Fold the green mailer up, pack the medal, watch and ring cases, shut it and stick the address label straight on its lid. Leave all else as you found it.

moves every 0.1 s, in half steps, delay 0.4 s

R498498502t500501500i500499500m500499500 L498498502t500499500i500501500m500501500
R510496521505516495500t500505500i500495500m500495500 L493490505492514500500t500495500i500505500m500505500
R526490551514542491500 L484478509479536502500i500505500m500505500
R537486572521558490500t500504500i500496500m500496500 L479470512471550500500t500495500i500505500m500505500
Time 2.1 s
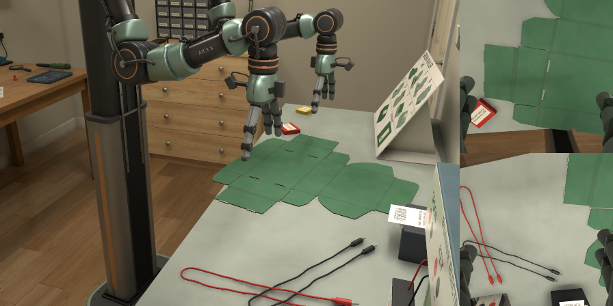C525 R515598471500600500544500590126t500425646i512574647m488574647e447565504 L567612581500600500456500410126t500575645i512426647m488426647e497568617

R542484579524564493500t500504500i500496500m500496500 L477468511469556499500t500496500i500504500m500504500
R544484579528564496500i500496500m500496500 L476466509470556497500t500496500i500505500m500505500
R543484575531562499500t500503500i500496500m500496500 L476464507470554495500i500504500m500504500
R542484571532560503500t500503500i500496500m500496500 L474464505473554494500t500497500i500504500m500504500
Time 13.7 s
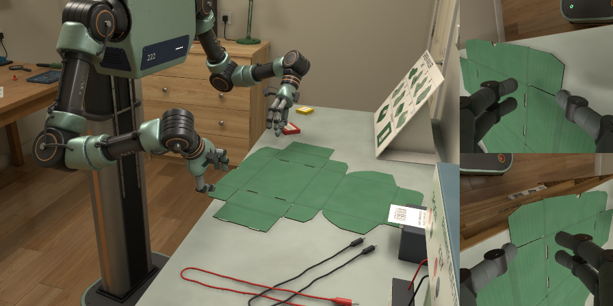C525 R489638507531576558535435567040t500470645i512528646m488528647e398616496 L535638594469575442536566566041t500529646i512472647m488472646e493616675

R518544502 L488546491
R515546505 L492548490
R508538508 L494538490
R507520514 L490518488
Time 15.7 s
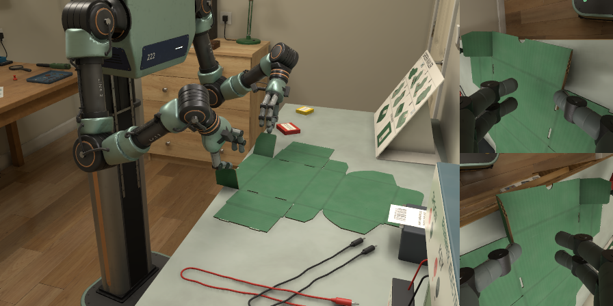C525 R500630522537577553543436563034t500477644i512528646m488528647e415625515 L527630578477577440528564572035t500524645i512472647m488472646e485625652

R484512413500488498500 L561514565498512500500
R502522416500492500500 L569522548500508500500t500503501
R518530418500494500500 L575530533500504500500
R529536423 L577536521500502500500
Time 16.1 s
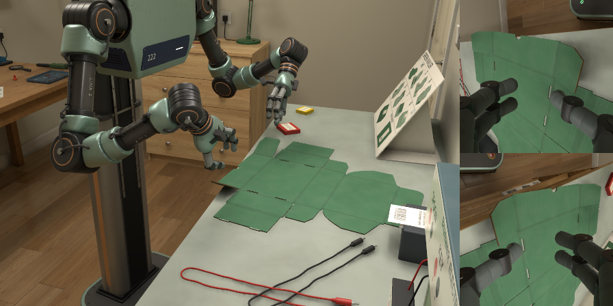C525 R494627508533576556539435565038t500473645i512528646m488528647e404615494 L536627589472576441533565568037t500526645i512472647m488472646e498616670

R534538428 L577538515
R536540430 L577540511
R533536436 L572536510
R521522460 L545522508
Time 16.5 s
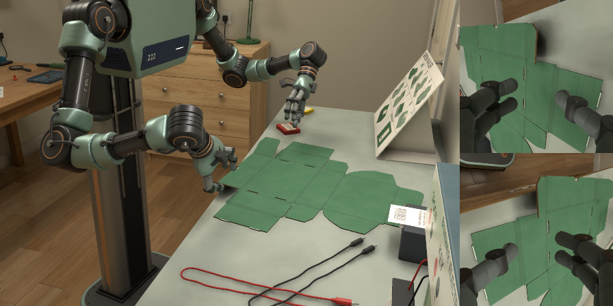C525 R496632492531575558535434567039t500472645i512528646m488528647e406611488 L551632596469575442535566566040t500529646i512472647m488472646e504612673

R505506489
hold
hold
hold
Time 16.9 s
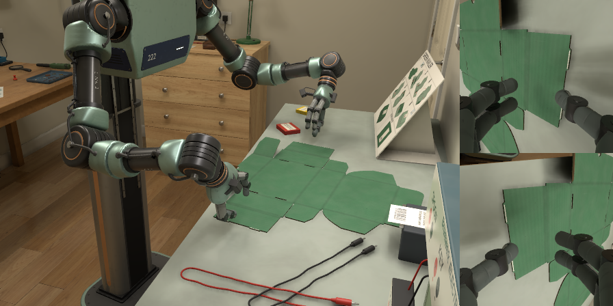C525 R503641477530575559535434566039t500472645i512528646m488528647e420610486 L568641598468575442535566566040t500529646i512472647m488472646e513610663

hold
R504500501 L502500498
hold
R500498500
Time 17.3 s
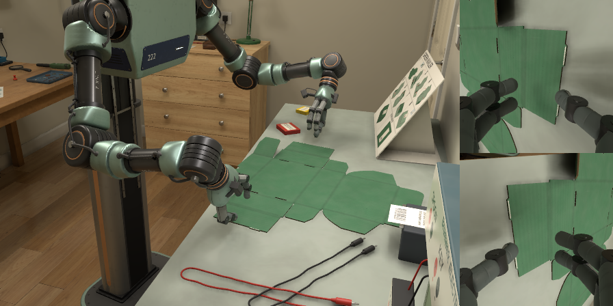C525 R503641477531576558535434567039t500472645i512528646m488528647e420610486 L567641599469575442536566567040t500529646i512472647m488472646e513610663

L498498502
hold
hold
R499516506 L497516497
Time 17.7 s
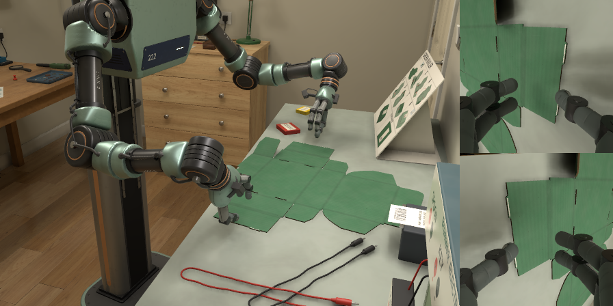C525 R504641477531575558535434567039t500472645i512528646m488528647e420610487 L568641598469575442535566567040t500529646i512472647m488472646e513610662

R499534512 L493534492
R501536513 L492536492
R502526511 L493528492
R505514513 L492516488
R508506520 L488508481
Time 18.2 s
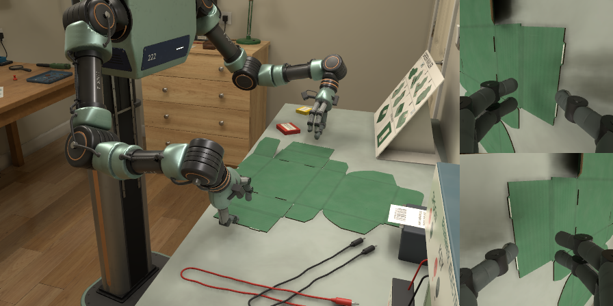C525 R504645478531576558535434567039t500472645i512528646m488528647e420611488 L567645598469575442535566567040t500529646i512472647m488472646e512612661

R511504525t500496501 L485504474t500505501
R511502525 L485502476t500506502
R511492523t500497502 L486494479t500505502
R508484518 L490486481
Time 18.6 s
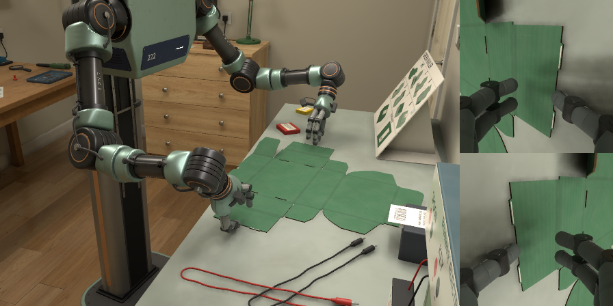C525 R505648480531576558535435567037t500474645i512528646m488528647e421612490 L566648596470576442536565567036t500525644i512472647m488472646e511613660

R507472516 L491474484t500499501
R506458518504500499500t500506500 L489460483t500495500
R510446527t500510499 L484446478t500490499
R514444538t500514498 L477444466t500487499
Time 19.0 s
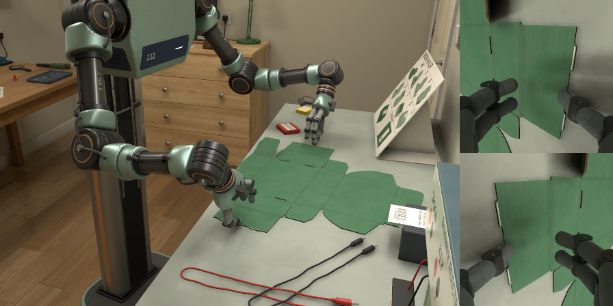C525 R506646483530577556536436568047t500464646i512528646m488528647e423613492 L565646593470577444536564568046t500535646i512472647m488472646e510614657

R523450552t500517498 L470450448t500484498
R532464560t500519497 L471464438t500481498
R535472528t500518497 L496470454t500478497
R537472482t500509499 L534474475t500487498
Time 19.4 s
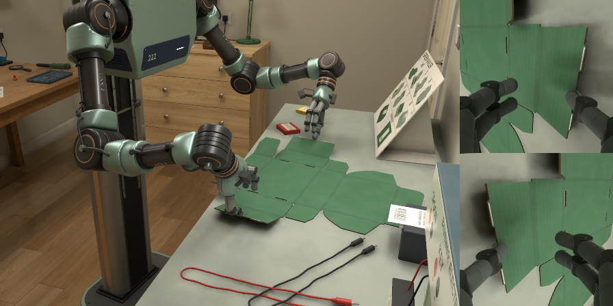C525 R508636486530578556537437568051t500459647i512528646m488528647e424613491 L563636590471577444536563568053t500542647i512472647m488472646e512613656

R553480454t500498501 L566482480t500500501
R572498452t500493502 L578500470t500507501
R581516458t500492501 L580516460
R579528468 L575528459t500505501
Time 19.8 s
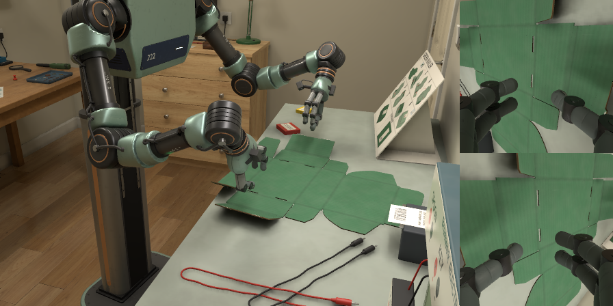C525 R515628490530576557536435567032t500479644i512528646m488528647e433612493 L564628582470576443536565567032t500521644i512472647m488472646e515612648

R559552494 L540552458
R535568518t500499500 L507568461
R512548521 L491548477
L493514494
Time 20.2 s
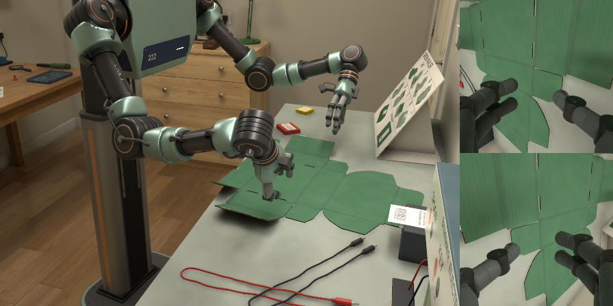C525 R532631480530575559536434566039t500472645i512528646m488528647e450602492 L581631573468575442535566566039t500528645i512472647m488472646e526603635

R498498502
hold
hold
hold
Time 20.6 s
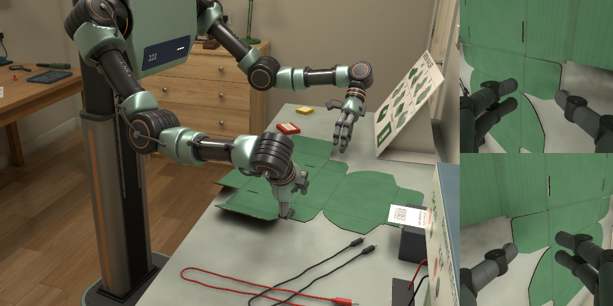C525 R537641483530576558535434567040t500471645i512528646m488528647e454602495 L582641568469575442536566566040t500529646i512472647m488472646e525602630

L496496501
R495496503
hold
hold
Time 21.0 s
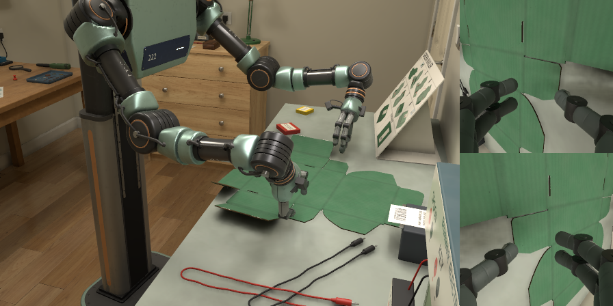C525 R537641483530576558536435567040t500471645i512528646m488528647e454602495 L582641568469575442535566567040t500529646i512472647m488472646e525602630

hold
R501516504 L497516497
R504532509 L493532492
R504536509 L492536490
R502528509 L493528492
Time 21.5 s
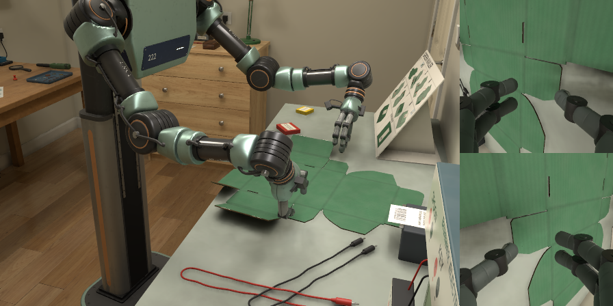C525 R536641483530576558536435567040t500471645i512528646m488528647e453602495 L582641568469575442535566567040t500529646i512472647m488472646e525603630

R505514513 L490514488
R507506522 L486506480t500503500
R510504527t500497501 L485506476t500505501
R511500525 L487502475t500506501
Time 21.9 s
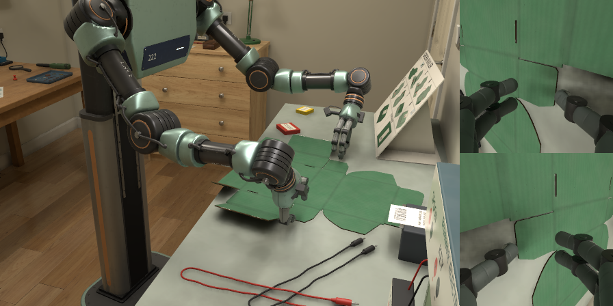C525 R537646484530576558536435567040t500471645i512528646m488528647e454603496 L581646566469575442535566567040t500529646i512472647m488472646e524603629

R509492523t500498502 L487494477
R508484520 L490484481t500502502
R506472518t500504501 L489472483t500499501
R506456520t500508500 L489458483t500495500
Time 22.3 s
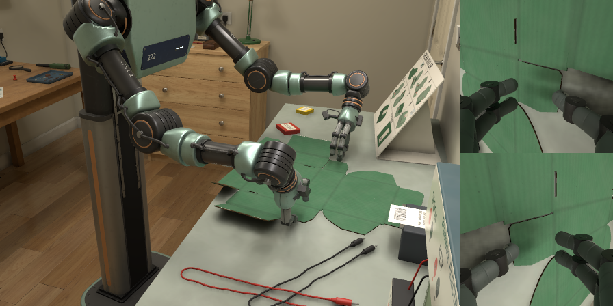C525 R539647487530576557536435567039t500472644i512528646m488528647e455603498 L580647564470576443536565567038t500527644i512472647m488472646e523604627

R508446528t500511499 L483446476t500490499
R513442542t500514498 L475440464t500487499
R522454556t500516498 L468452448t500484499
R527466563t500509498i500499500 L464464439t500493499i500501500m500501500
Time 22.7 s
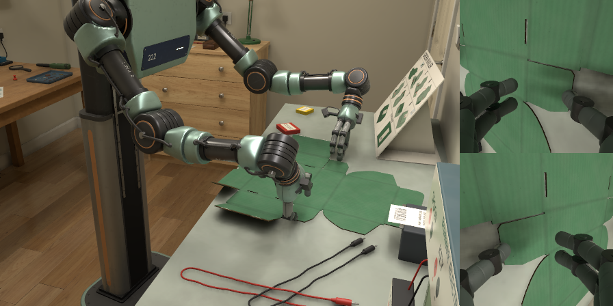C525 R540643489530577557537436568049t500462647i512528646m488528647e456604499 L579643561470577443536564568050t500539647i512472647m488472646e523604626

R516470540i500498500m500498500 L476470460495500505500t500493499
R499462496t500498501i500500501m500499500 L498466500i500504499m500503500
R480466461t500499501i500499500m500499500 L517468536t500495499i500506499m500506499
R465482443t500499501 L525482561t500490498i500510498m500509498
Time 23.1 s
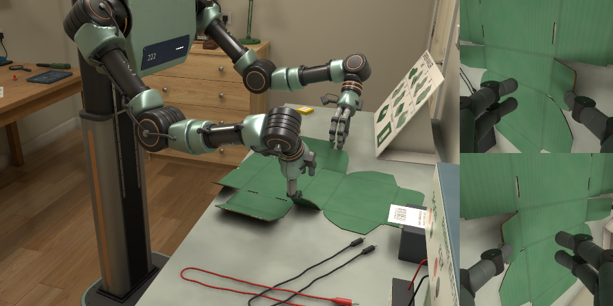C525 R544631496530577556536436568037t500474645i512528646m488528647e460603504 L575631555471577443537564568042t500531645i512472647m488472646e521603620

R460496438t500503499i500496499m500496499 L527494572t500499500i500501500m500501500
R466500439503506503500t500501500i500498500m500498500 L529500564501494504500t500502501i500497501
R480506459516534522500t500504499i500497499m500497499 L522508540509466526500m500496501
R494512482529564543500t500500501i500500501m500500501 L509514514517436551500t500501501
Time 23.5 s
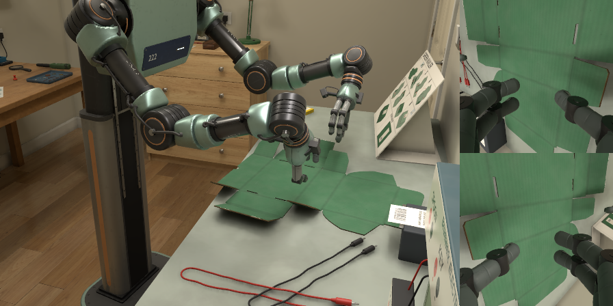C525 R543625493530576558536435567037t500473645i512527647m488527647e458601499 L576625557470576442535565567033t500526645i512476646m488476646e524602624

R501516496537578555500t500499500m500501500 L502516502521424562500
R500518498540582558500i500501500 L502516500522418566500
R500516498540580558500t500499500 L503516503522420568500
R498516498542580559500 L503516503522420568500
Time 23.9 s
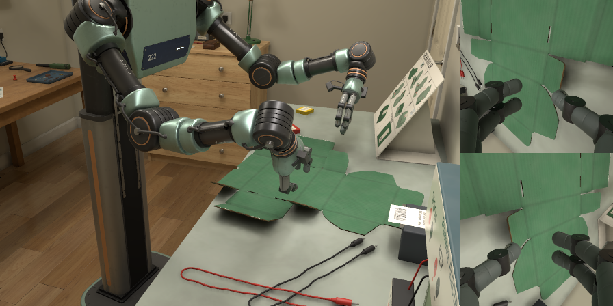C525 R537626483532574559553435554032t500475645i512525646m488524646e454600493 L582626567470574440514565574033t500526645i512476647m488476646e527601631

R501516496542578559500 L503516503522422568500
R501516496545576557500 L502516502521424570500
R499516496545576557500 L502516500519424572500
R497516495546574559500 L502516502519424572500
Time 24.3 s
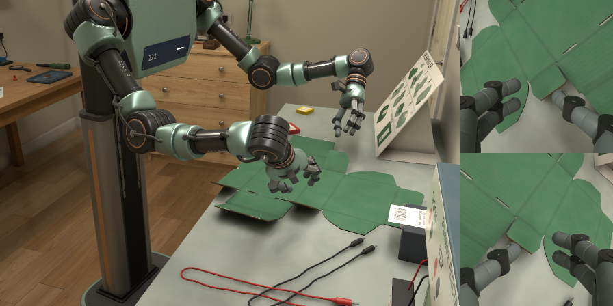C525 R538630482537571560591460491034t500474645i512525646m488525646e452602492 L583630567471570435441540570034t500526645i512475647m488475646e526602633

R499514496548574560500 L503516505519426574500
R501516496549574558500 L503514503519428574500
R499516496549572558500 L503514503518428576500
R499514496551570558500t500503500i500497500m500497500 L503514503516428575500t500497500i500503500m500503500
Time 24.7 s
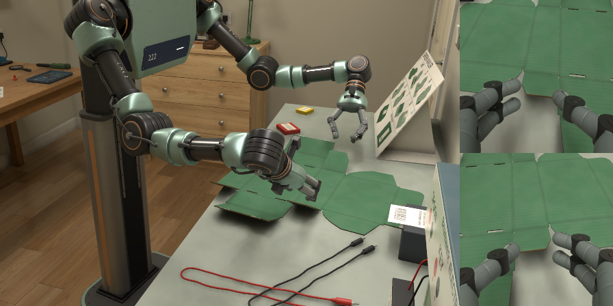C525 R538634481542567561575512435035t500474645i512525646m488525646e449603492 L584634567473567430404488525034t500526645i512475647m488475646e524604635

R499514496551568556500t500506498i500496499m500496499 L503516505515432573500t500495499i500504499
R499514496548564554500t500503500i500498500m500498500 L503514505514438569500t500498500i500502500
R498508498530540533500t500506498i500496499m500495499 L502506502509460543500t500495499i500504499m500503500
Rt500513496i500490498m500490498 L498502502504484517500t500501500i500500501m500500501
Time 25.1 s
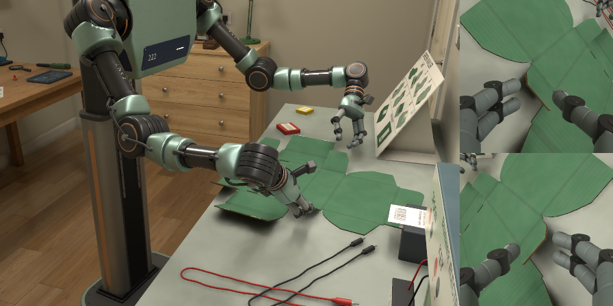C525 R539638480547563562518561423034t500474645i512525646m488525646e447604492 L585638568476563426427438471034t500526645i512475647m488475646e523605637

Rt500501500i500499500m500499500
Rt500494502i500502501m500503501 Li500499500m500499500
R499500504500500500500t500494503i500503502m500503502 L497500497i500501500m500501500
R506510520m500501501 L486508479t500496499i500504499m500504499
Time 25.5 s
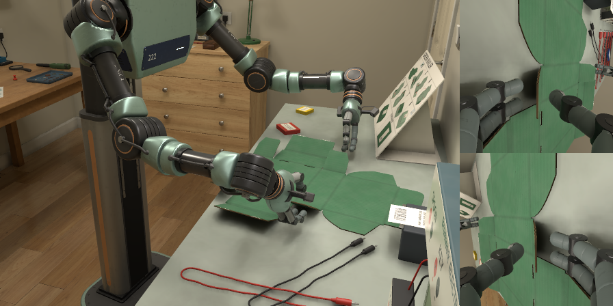C525 R539640479551561561471579446024t500480644i512521646m488521646e446605492 L586640568479561423471421445025t500521645i512479646m488479646e522606639

R514520538t500502501i500498501m500498501 L478520458t500498501i500504500m500504500
R520524541t500504499i500496499m500496499 L475526456t500498499i500502499m500503499
R517524536t500501500i500498500m500498500 L479524465t500490496i500509497m500509497
R509516523 L488514481t500498500i500502500m500502500
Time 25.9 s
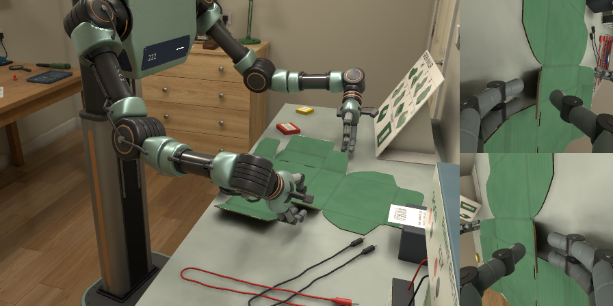C525 R539640479551561561471579446024t500479645i512520646m488520646e446605492 L586641568479561423472421445028t500523645i512478647m488478647e522606638

R500504508 L495502495t500493498i500506498m500506498
Lt500504503i500496502m500496502
Rt500502500i500497500m500498500 Lt500501502i500499501m500499501
Rt500504499i500496499m500496499 L498498502t500500501i500500501m500500501
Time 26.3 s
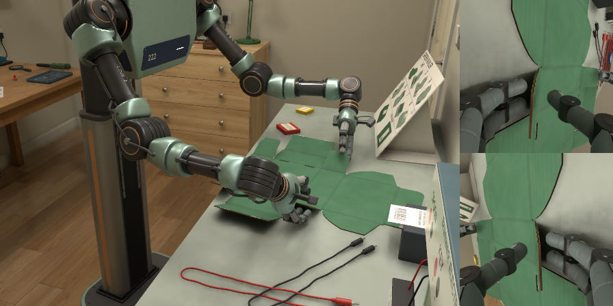C525 R543646487551560561471579446019t500482645i512518646m488518646e448608497 L582646559479561423472421445019t500519644i512483646m488483646e519609633

Rt500502500i500498500m500498500 Lt500499501i500500501m500500501
Rt500505499i500496499m500496499 Lt500496498i500503499m500503499
Rt500502500i500498500m500498500 Lt500498500i500502500m500502500
Rt500505499i500496499m500496499 Lt500497499i500503499m500503499
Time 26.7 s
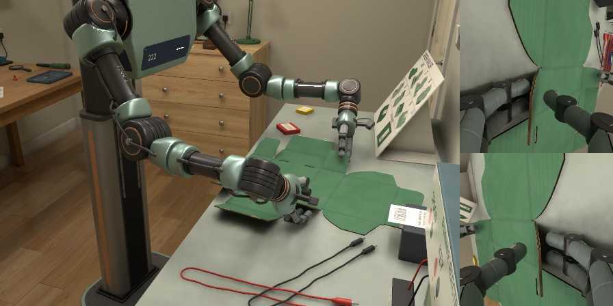C525 R544646488551560561471579446018t500482645i512517647m488517647e448608498 L581647558479561423472421445016t500517645i512484646m488484646e519609632

Rt500500501i500499501m500499501 Lt500500501i500500501m500501501
R498498502t500504499i500496499m500497499 Lt500497499i500503499m500503499
Rt500501501i500498501m500498501 Lt500499501i500502501m500502501
Rt500504499i500497499m500497499 Lt500497499i500503499m500503499
Rt500499501i500500501m500499501 Lt500491496i500507497m500507497
Lt500498499i500502499m500502499
Rt500502501i500497501m500497501 Lt500495499i500504499m500504499
Rt500504500i500494500m500495500 Lt500488494i500510496m500511496
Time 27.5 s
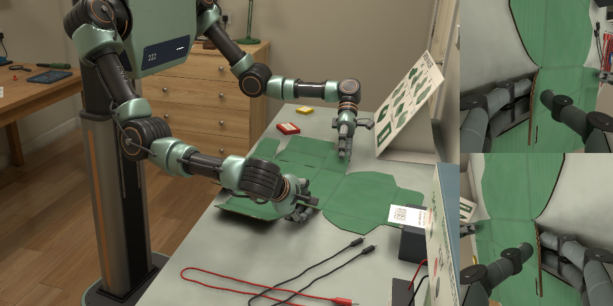C525 R544646487551561561471579446005t500489645i512511646m488511646e448608498 L581647558479561423472421445007t500512645i512488646m488489646e519609632

Rt500505500m500494500 Lt500479488i500517492m500517492
Rt500501499i500498499m500498499 Lt500481489
Rt500510495i500492496m500492496 Lt500481489i500516492m500516492
Rt500519489i500485492m500485492
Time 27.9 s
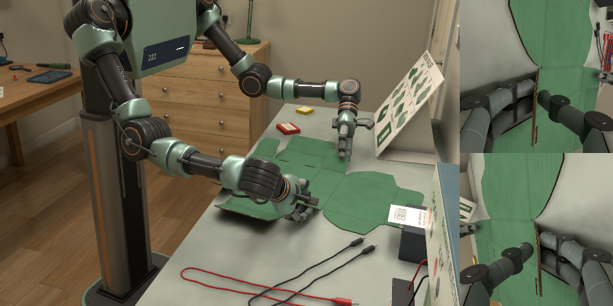C525 R544646488551561561471579446003t500489646i512510647m488510647e448608498 L581647558479561423472421445000t500508643i512491645m488492645e519609632

Rt500525485i500480489m500481489
Rm500481490
Ri500481490
hold
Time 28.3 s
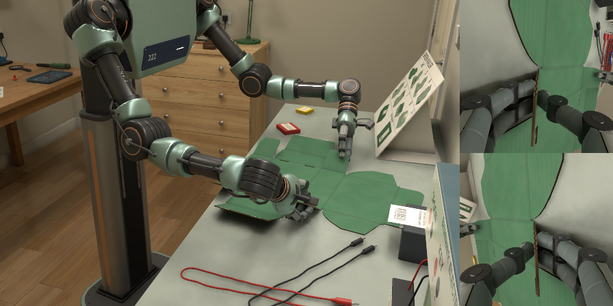C525 R544646487551561561471579446000t500491645i512507647m488507647e448608498 L581647558479561423472421445000t500507643i512493645m488493645e519609632

hold
R491490504495494478500 L491490504485508482500
R484484507491488457500 L484484509470514467500
R479484510489484448500 L481484512466516460500
R480484508487482448500 L481486512464518457500
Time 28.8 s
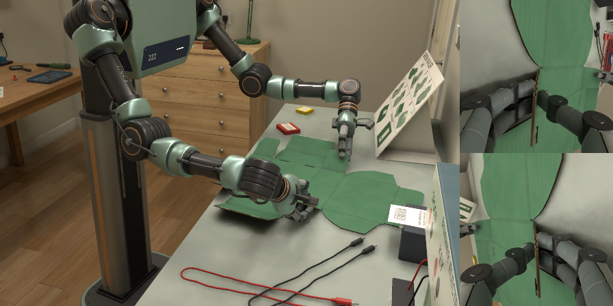C525 R544647488551561561471579446000t500492644i512506646m488506646e448608498 L581647558479561423472421445000t500507643i512493645m488493645e519609632

R482488506486480450500i500479489m500484491 L483490511468520460500
R482494506484478451500 L485492511470522461500i500519491m500513494
R482496506484472453500 L485494511472528461500
R480496506483466455500i500476488m500486493 L485496511474532459500
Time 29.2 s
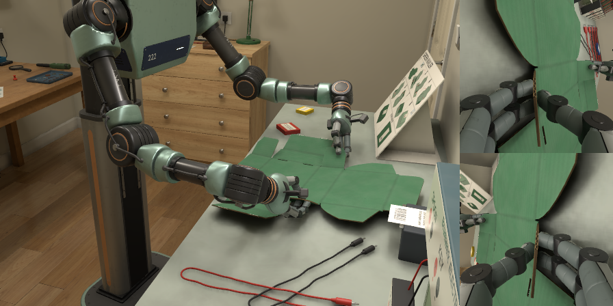C525 R540643489563546562505578437000t500492644i512508647m488505646e438613499 L578643560484546413444423469000t500507643i512491645m488495644e513614640

R483496504482464459500 L486496509478534460500i500521491m500510495
R483498504478464460500m500488494 L484498509482536459500
R484498507476464462500 L486500509485536458500
R484498507471464463500 L486500509485536456500
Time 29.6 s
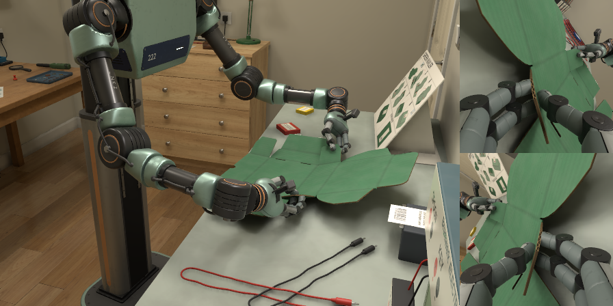C525 R537642490564532570542562433000t500492645i512510646m488503645e436613497 L575642563479532408421438497000t500508643i512490645m488496644e513614643

R486498507469464464500 L486500507490536455500
R486500507467466464500 L487500505492536451500
R489500506465468466500 L487498505494532452500
R489500506462470467500 L487500505496528452500
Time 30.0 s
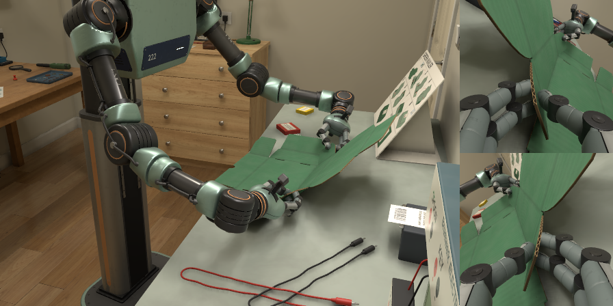C525 R534642490555528579568539438000t500491645i512509646m488503645e440610495 L573642565467528410410462521000t500508644i512490645m488497644e517611641

R488498508460472467500 L487500505497526450500
R488500508460474467500 L489500506495526450500
R489500506463474465500 L489502506493526449500
R489502506465476466500i500478489m500486492 L488504508493524449500
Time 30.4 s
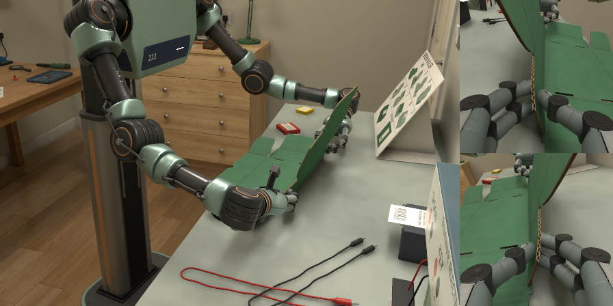C525 R531642491543537582589500453000t500492645i512509646m488504646e444607493 L571643567457537418412500547000t500508643i512491645m488496645e520608638

R489504504463478465500 L490506508495522448500
R489508504461478465500 L490508508497522448500
R489510504460478467500 L490512508497522448500
R489514502460478467500 L492514507497522450500
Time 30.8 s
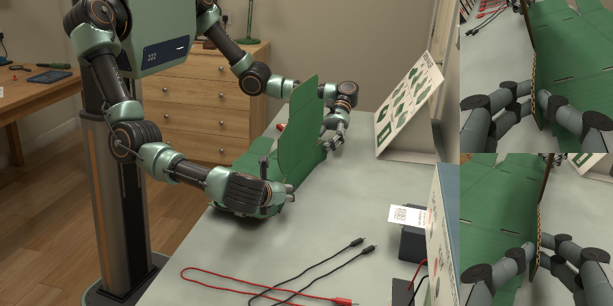C525 R529642493539548578591466475000t500492645i512508646m488504646e442609495 L568642568458548423428534560000t500507643i512491645m488495645e518610639

R491516502462478467500 L494516507497522450500
R492520500460478467500 L494520507497524448500
R492522500460480469500i500476490m500483491 L494522507497522448500i500523489m500512494
R491522502460480467500 L493522505495520448500t500481489i500520491m500514492
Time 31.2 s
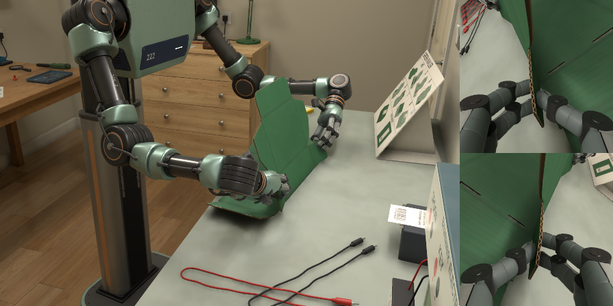C525 R527642494541557571582443499000t500493644i512510646m488504646e438612497 L566642569465557426453558567000t500507643i512490646m488495645e514613641

R486514507461482465500 L488514508495516448500
R484520509462484467500 L484520509496514452500
R486522507476490480500 L486520507499510469500
hold
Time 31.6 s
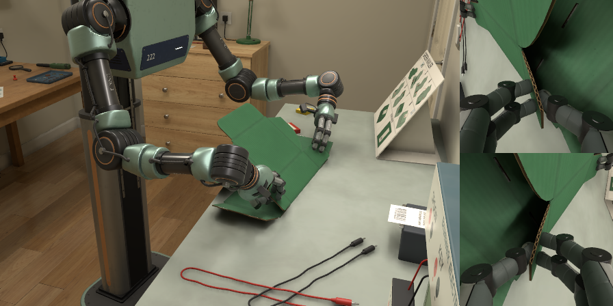C525 R525644495547565559559427533000t500493644i512511647m488504645e430617501 L564645570478565427495574567000t500507643i512488646m488495644e506618645

hold
hold
hold
R493520503
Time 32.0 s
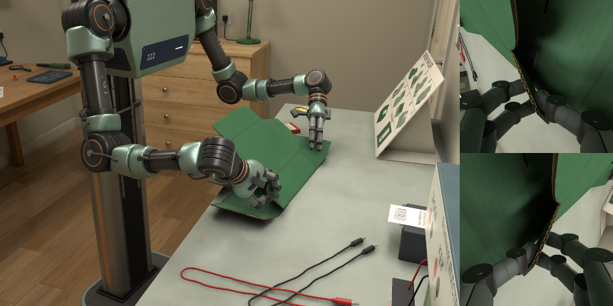C525 R524644496555566552544425549000t500494644i512516648m488504645e424620504 L563645570489566425516575564000t500506643i512483646m488495644e500621649

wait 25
R498518498511506523500 L500516500511496523500
R503514495525510542500 L506512499518490547500
R508510492532512548500 L511508496520486556500
R510506490534516549500 L515506495519484555500
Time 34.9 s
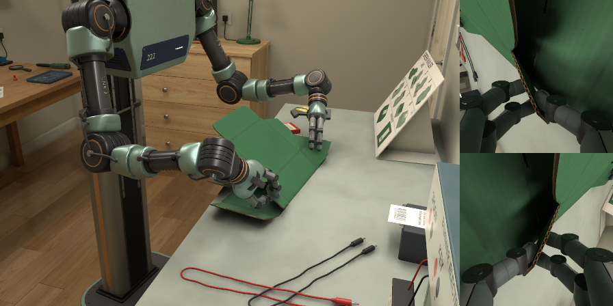C525 R524644496555566552544425549000t500494644i512516648m488504645e423620503 L563645570489565425516575564000t500505643i512483646m488495644e500621649

R510504492535520547500i500476489m500482490 L513504497517482555500i500521492
R506504493535524545500 L508502500514478556500
R503504495536526543500i500479490 L506502501512474556500
R503502495538526543500 L506500499512472556500i500518492m500516492
